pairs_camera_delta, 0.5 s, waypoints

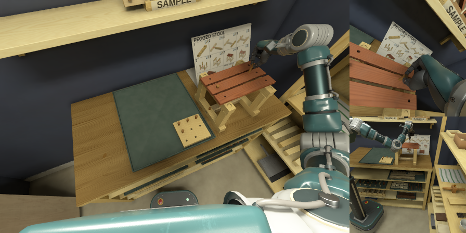R 353 -234 628, -1 43 90, -22 -88 41, 0, tips 15 36 124, 16 58 125, 7 45 63, -10 42 56, -22 42 51. Base. Head -4 59. Camera 1585, 0 -51 -86

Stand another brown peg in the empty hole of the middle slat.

position x=+68 y=-21 z=+34 rotation rx=-1.0 ry=+1.7 rz=+2.2 grip=-1 thumb thumb_x=+5 thumb_y=+31 thumb_z=-15 index index_x=+6 index_y=-32 index_z=-16 middle middle_x=+0 middle_y=+0 middle_z=+0 ring ring_x=+0 ring_y=+0 ring_z=+0 little little_x=+0 little_y=+0 little_z=+0 | base forward=+0 left=+0 turn_left=+0.0
